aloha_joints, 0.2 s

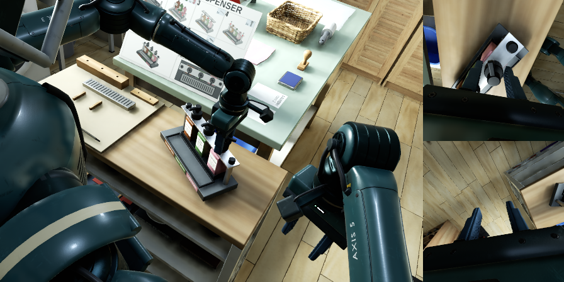R joints 102 76 -80 118 -77 108 -135, 359 -340 1075, 0 0 -100, 1 100 0, 46. L joints 102 2 -115 67 112 -72 164, 521 -21 932, 0 -2 -100, -97 -26 1, 40. Torso joints 390. Base. Camera 5 -396 1536, 57 46 -69, 73 -66 16
[1.774, 0.036, -2.001, 1.163, 1.952, -1.259, 2.857, 0.36, 1.781, 1.325, -1.396, 2.056, -1.337, 1.879, -2.360, 0.42, 0.390, 0.000, 0.000, 0.000]

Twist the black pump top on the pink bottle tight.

[1.773, 0.036, -1.999, 1.161, 1.951, -1.260, 2.848, 0.00, 1.781, 1.325, -1.395, 2.056, -1.337, 1.879, -2.360, 0.42, 0.390, 0.000, 0.000, 0.000]
